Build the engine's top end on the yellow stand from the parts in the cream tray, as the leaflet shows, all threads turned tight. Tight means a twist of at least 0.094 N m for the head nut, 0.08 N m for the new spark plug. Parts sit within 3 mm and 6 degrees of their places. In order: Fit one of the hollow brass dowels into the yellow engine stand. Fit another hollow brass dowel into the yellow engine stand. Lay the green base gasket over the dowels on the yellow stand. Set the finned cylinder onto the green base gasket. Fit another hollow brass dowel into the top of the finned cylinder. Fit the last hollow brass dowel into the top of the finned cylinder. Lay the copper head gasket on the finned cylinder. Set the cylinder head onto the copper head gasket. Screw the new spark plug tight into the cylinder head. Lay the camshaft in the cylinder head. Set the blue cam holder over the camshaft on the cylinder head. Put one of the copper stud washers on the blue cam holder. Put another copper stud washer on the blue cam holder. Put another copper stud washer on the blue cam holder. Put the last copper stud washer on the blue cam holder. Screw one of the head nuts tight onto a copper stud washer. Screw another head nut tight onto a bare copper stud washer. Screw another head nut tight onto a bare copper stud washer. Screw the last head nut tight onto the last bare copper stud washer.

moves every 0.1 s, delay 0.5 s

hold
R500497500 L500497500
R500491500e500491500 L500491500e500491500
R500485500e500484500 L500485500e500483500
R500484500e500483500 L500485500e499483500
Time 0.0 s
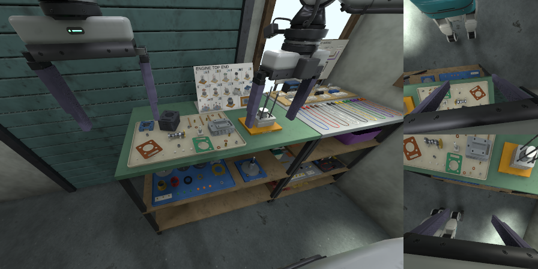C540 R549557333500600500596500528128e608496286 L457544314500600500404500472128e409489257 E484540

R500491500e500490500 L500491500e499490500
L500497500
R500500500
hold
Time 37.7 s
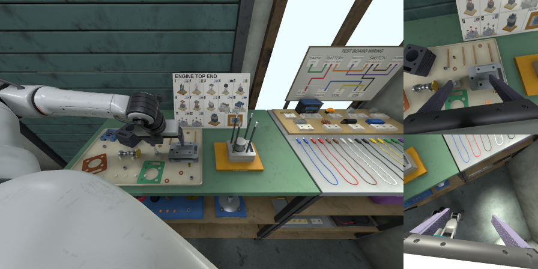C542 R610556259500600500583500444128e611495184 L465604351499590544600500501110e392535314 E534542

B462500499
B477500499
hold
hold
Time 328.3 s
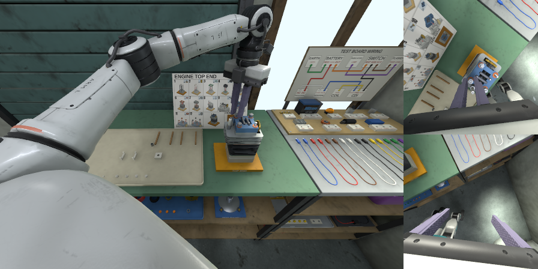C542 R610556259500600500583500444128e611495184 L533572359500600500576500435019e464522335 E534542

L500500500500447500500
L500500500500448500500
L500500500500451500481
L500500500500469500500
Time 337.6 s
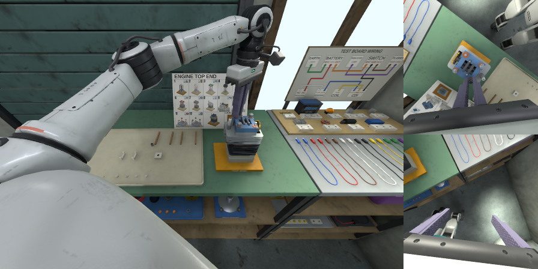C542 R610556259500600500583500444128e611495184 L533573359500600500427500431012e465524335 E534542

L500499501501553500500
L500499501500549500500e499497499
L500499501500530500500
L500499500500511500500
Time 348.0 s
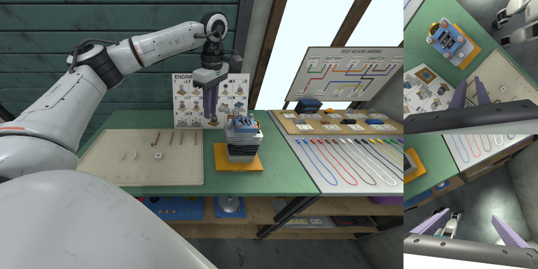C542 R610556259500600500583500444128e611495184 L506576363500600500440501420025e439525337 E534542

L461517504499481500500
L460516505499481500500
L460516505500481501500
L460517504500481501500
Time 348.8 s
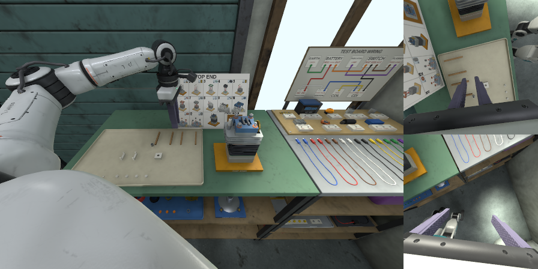C542 R610556259500600500583500444128e611495184 L470591367501600500496500400025e409534328 E534542

L465519504500482500500
L471521503500485501500
L481525502500491501500
L491529501
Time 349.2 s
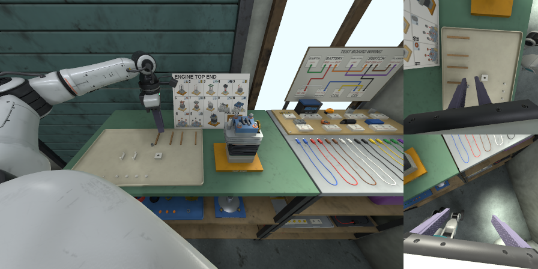C542 R610556259500600500583500444128e611495184 L453598369501600500525500403025e398537320 E534542

L496528501
L499524501
L500514500
hold
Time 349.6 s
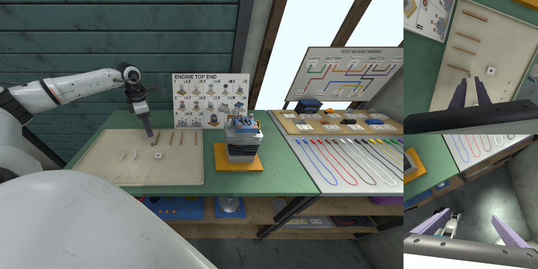C542 R610556259500600500583500444128e611495184 L439607370500600500548500412025e390539313 E534542

hold
hold
hold
hold
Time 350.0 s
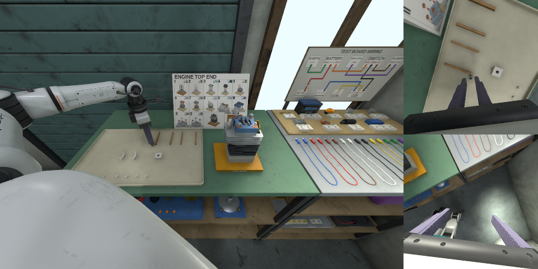C542 R610556259500600500583500444128e611495184 L437619370500600499549500413025e390540313 E534542

hold
L500508501500503500500
L500515501500506500500
L500515500
L500511500
L500506500
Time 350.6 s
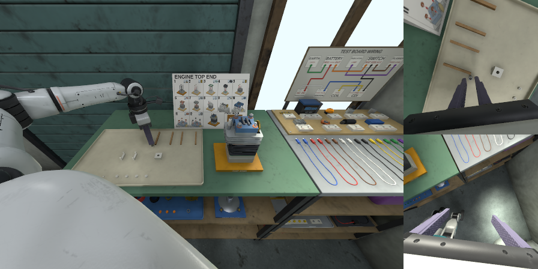C542 R610556259500600500583500444128e611495184 L437619370500600500549500413025e390540313 E534542

hold
hold
L500500500501500500475
hold
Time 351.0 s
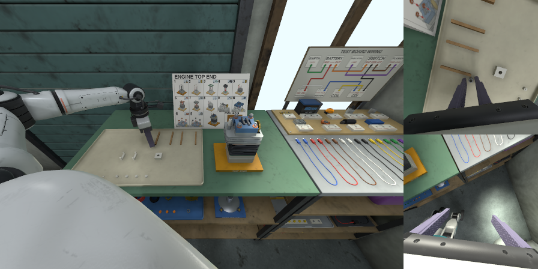C542 R610556259500600500583500444128e611495184 L437624370500600500544500410025e391541313 E534542

hold
hold
hold
hold
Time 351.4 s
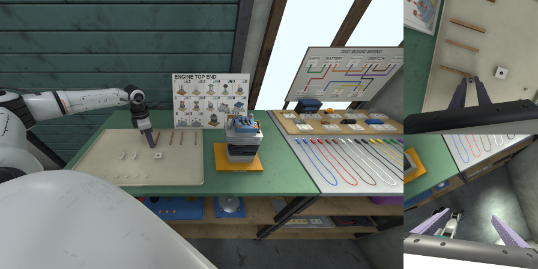C542 R610556259500600500583500444128e611495184 L437625371500600500544500410025e391541314 E534542

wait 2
L501488499
L503476499499499500500
L511473497499494500500
L520475496500488500500
L527477495500484500500
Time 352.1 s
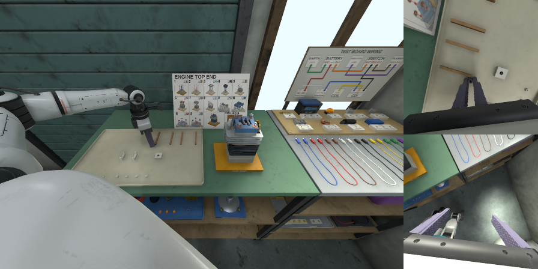C542 R610556259500600500583500444128e611495184 L437625371500600501544501410014e391541313 E534542

Re500500501 L530478493500482500500e511494511
L532478492500481500500
L532478493500481500500
L532479493499481499500
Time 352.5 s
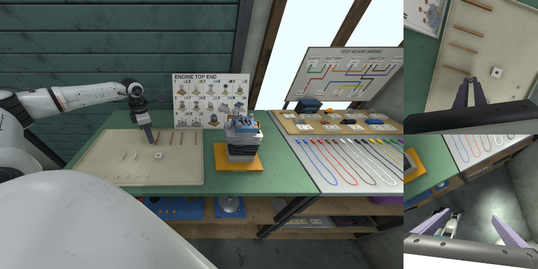C542 R610556259500600500583500444128e611495184 L438618370500600500546500411014e391540313 E534542

L531479493499481499500
L531479493500481500500
L532479492500481500500
L532479492500481500500
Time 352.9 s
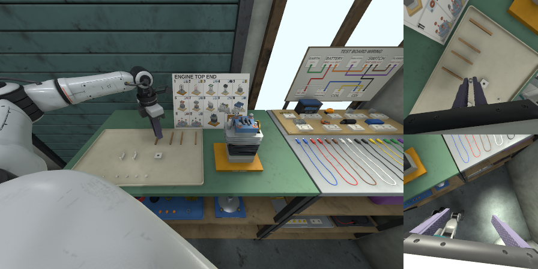C542 R610556259500600500583500444128e611495184 L452607367500600501569501428014e395538318 E534542

L532479493500481500500
L532479493500481500500e524487512
L532479493500481500500
L531479493500481499500
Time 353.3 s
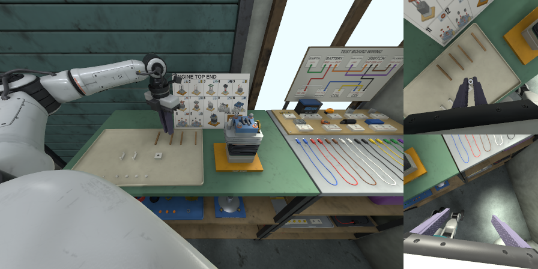C542 R610556259500600500583500444128e611495184 L466598364500600500587500450014e403536324 E534542

L531479493500481499500
L532479493500481500500
L532479493500481500500
L531480493500481499500
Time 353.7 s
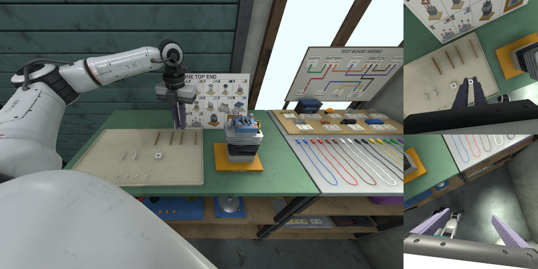C542 R610556259500600500583500444128e611495184 L480588361500600501597500477014e413532330 E534542

L530483493500482499500
L530485493500482500500
L530486493500481500500
L532486493500481500500
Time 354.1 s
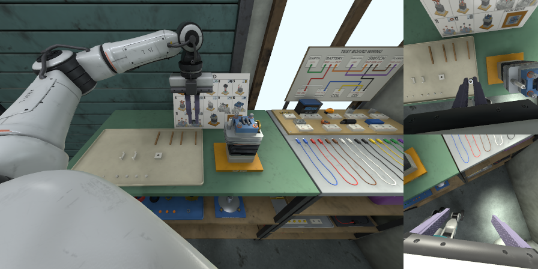C542 R610556259500600500583500444128e611495184 L494579358500600501600500506014e425527334 E534542

L535487492500481499500
L538490491500481499500
L540493491500481500500
L539496491500481500500
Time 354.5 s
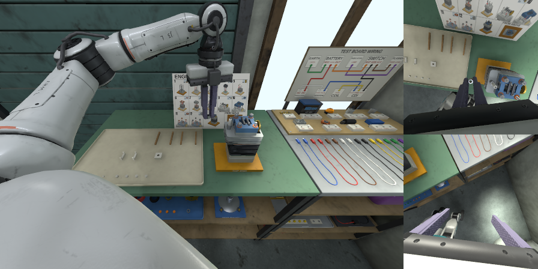C542 R610556259500600500583500444128e611495184 L508571354500600500594500534014e437522336 E534542

L538499492500481499500
L536500493501482499500
L532502493501483500500
L524507494500488500500
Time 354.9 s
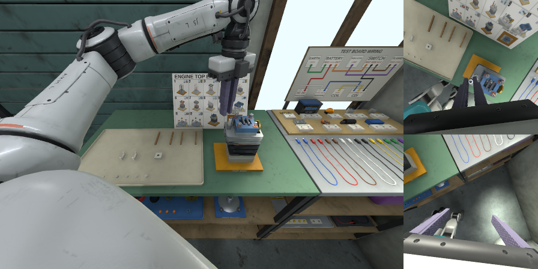C542 R610556259500600500583500444128e611495184 L523565351500600500580500560014e452517335 E534542

L515512497500494499500
L507509499
hold
L500499500500500500500
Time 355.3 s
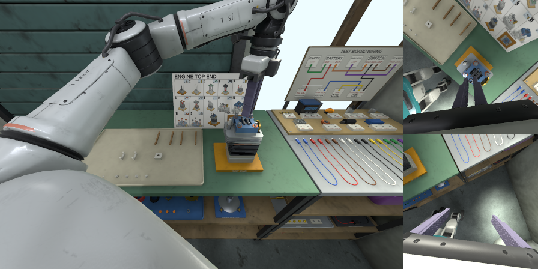C542 R610556259500600500583500444128e611495184 L540564347500600500559500580014e469515332 E534542

hold
hold
hold
L500504499
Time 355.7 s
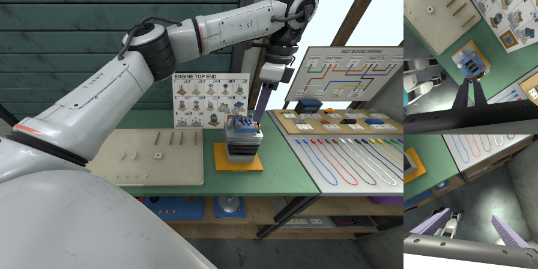C542 R610556259500600500583500444128e611495184 L547568346500600500549500587014e475516330 E534542

L500507499
L499508500
L499506500
L500504500
L500501500
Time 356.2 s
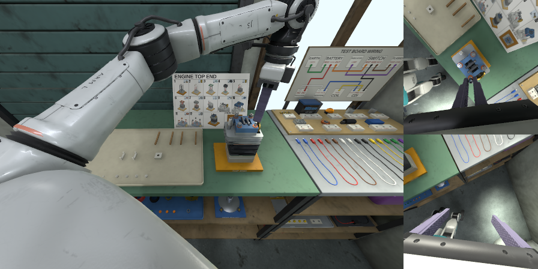C542 R610556259500600500583500444128e611495184 L547567346500600500549500587014e476516330 E534542

hold
hold
hold
L500503500
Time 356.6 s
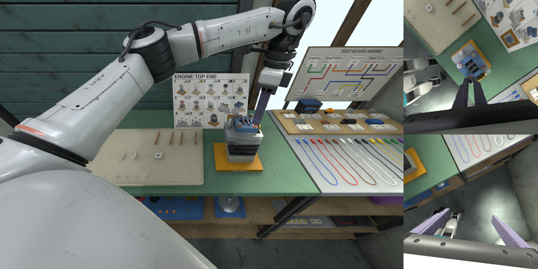C542 R610556259500600500583500444128e611495184 L547570345500600500549499587014e475518330 E534542

L500506500499504500500
L500505500499523501500
L500502500500543501500
L500501500500552500500
L500501500500554500500
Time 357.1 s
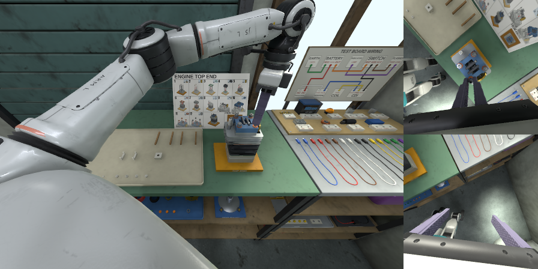C542 R610556259500600500583500444128e611495184 L547571345500600500549499587014e475518330 E534542

L500501500500554500500
L500501500500554500500
L500501500499554500500
L500501500499554500500
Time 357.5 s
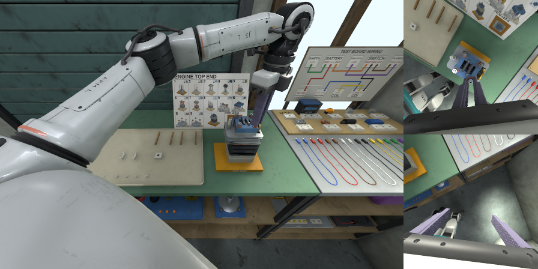C542 R610556259500600500583500444128e611495184 L547572345500600500582500558014e475519331 E534542

L500501500500554500500
L500501500500554500500
L500501500500554500500
L500501500500554500500
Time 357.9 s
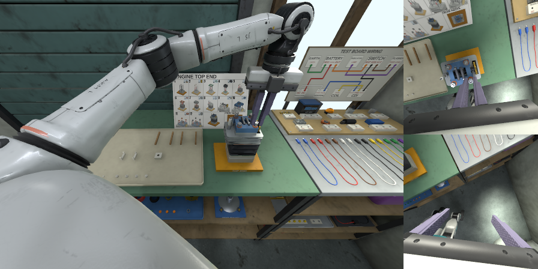C542 R610556259500600500583500444128e611495184 L547572345500600500598500479014e475520331 E534542

L500501500499555500500
L500501500499555500500
L500501500500554500500
L500501500500554500500
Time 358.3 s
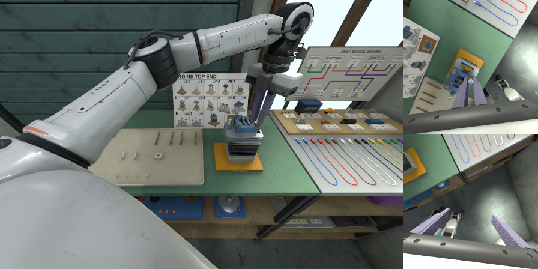C542 R610556259500600500583500444128e611495184 L547572345499600500552500414014e476522331 E534542

L500501500499554500500
L500501500499554500500
L500501500500554500500
L500501500500554500500
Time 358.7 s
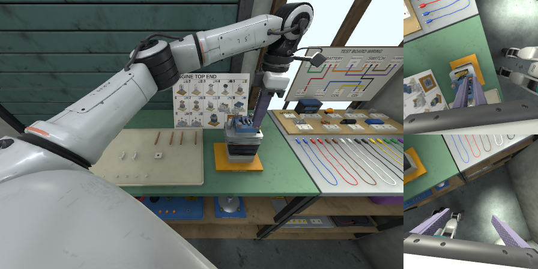C542 R610556259500600500583500444128e611495184 L547572346500600500472500404014e476523331 E534542

L500501500500554500500
L500501500500554500500
L500501500500554500500
L500501500500554500500
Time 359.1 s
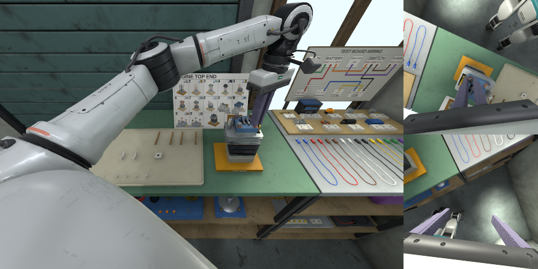C542 R610556259500600500583500444128e611495184 L547572346500600500411500455014e476524331 E534542

L500501500500554500500
L500501500500551500500
L500501500500532500500
hold
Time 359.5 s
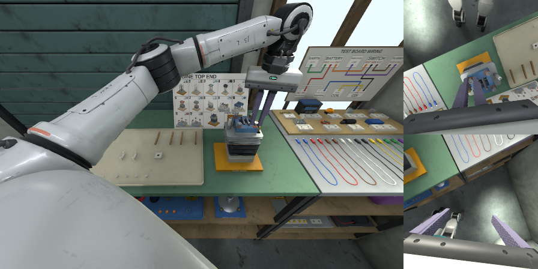C542 R610556259500600500583500444128e611495184 L547572346500600500406500535014e476524332 E534542

hold
hold
L500501500500499500510
L500501500500495500506
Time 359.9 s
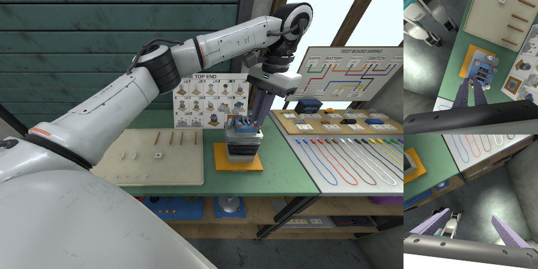C542 R610556259500600500583500444128e611495184 L547572346500600500456500590014e476525332 E534542

L500501500500476500500
L500501500500456500500
L500501500500447500500e499496500
L500499500500446500500
L500499500500446500500
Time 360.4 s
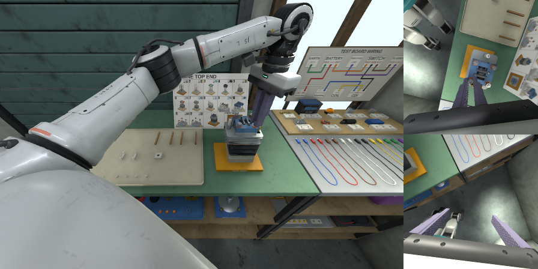C542 R610556259500600500583500444128e611495184 L547572346500600500459500591014e476525332 E534542

L500500500500446500500
L500500500500446500500
L500500500500446500500
L500500500500446500500
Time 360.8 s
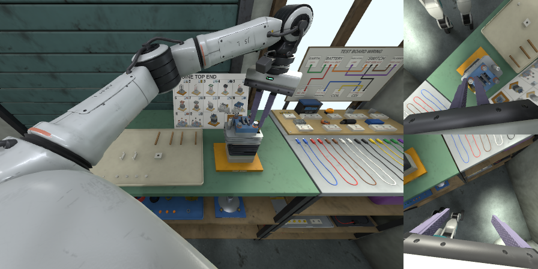C542 R610556259500600500583500444128e611495184 L547573345500600500412500548020e476525332 E534542

L500500500500446500500
L500500500500446500500
L500500500500446500500
L500500500500446499500
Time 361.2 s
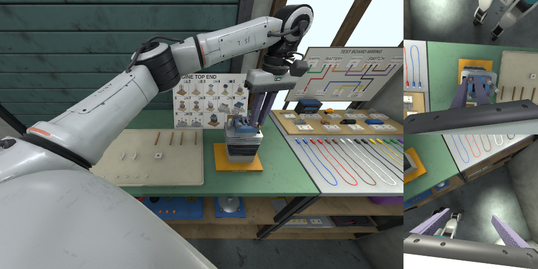C542 R610556259500600500583500444128e611495184 L547573345500600500405500469020e476524331 E534542

L500500500501446500500
L500499500500446500500
L500499500500446500500
L500500501500446500500
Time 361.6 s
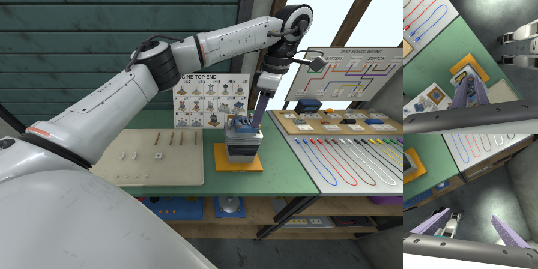C542 R610556259500600500583500444128e611495184 L547573345499600500458499409020e476523331 E534542

L500500500500447500500e499495499
L500500499500447500500
L500500500500446500500
L500500500500446500500
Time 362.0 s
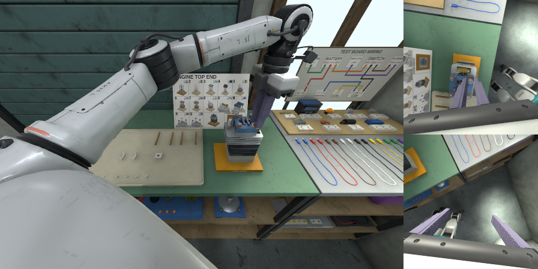C542 R610556259500600500583500444128e611495184 L547573345500600500538500408020e476523331 E534542

L500500500500446500500
L500500500500446500500
L500500500500446501500
L500500500500446501500
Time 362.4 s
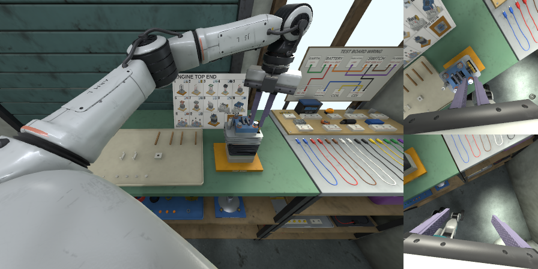C542 R610556259500600500583500444128e611495184 L547573345500600500593500464020e475521331 E534542

L500500500500446500500
L500500500500446500500
L500500500500450500480
L500500500500469500500
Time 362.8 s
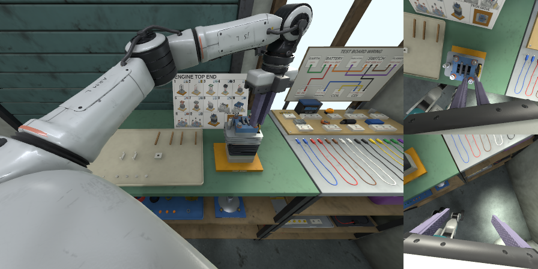C542 R610556259500600500583500444128e611495184 L547573346500600500594500535020e475520331 E534542

L500500500500488500500
L500500500500498500500
L500500500500505500500
L500500500500524500500
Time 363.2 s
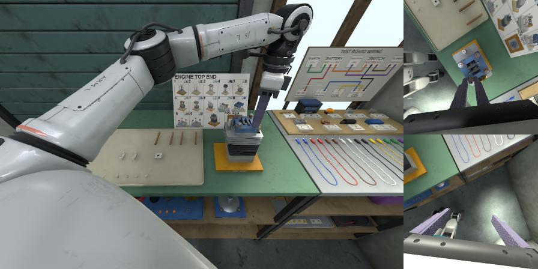C542 R610556259500600500583500444128e611495184 L547573345500600500530500596020e475518330 E534542

L500500500500544500500
L500500500500552500500
L500500500500554500500
L500500500500554500500
